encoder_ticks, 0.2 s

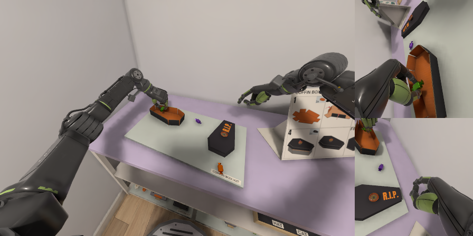R joints 92 56 -71 98 -98 75 -162, 542 -242 182, 0 0 -100, 91 42 0, 0, tips 33 78 95, 29 110 121, 5 41 64, -10 38 59, -22 37 54. L joints 76 27 -55 51 94 -79 -83, 644 172 72, 30 -3 -95, 8 100 0, 7, tips 15 -30 124, 16 -60 125, 7 -44 65, -10 -42 58, -21 -41 53. Torso joints 286. Base. Head 8 41. Camera 107 11 483, 74 10 -66, 14 -99 0
3091,2681,1241,3159,936,2898,200,0,33,78,95,29,110,121,5,41,64,-10,38,59,-22,37,54,2913,2352,1427,2628,3122,1144,1107,7,15,-30,124,16,-60,125,7,-44,65,-10,-42,58,-21,-41,53,286,0,0,2048,2138,2517

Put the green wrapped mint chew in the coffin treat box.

3090,2682,1241,3160,936,2897,201,0,33,78,95,29,109,122,5,40,64,-10,37,59,-22,37,55,2891,2351,1409,2618,3126,1176,1080,0,16,-38,122,17,-53,123,7,-44,65,-11,-42,57,-21,-41,53,287,0,0,2048,2138,2517
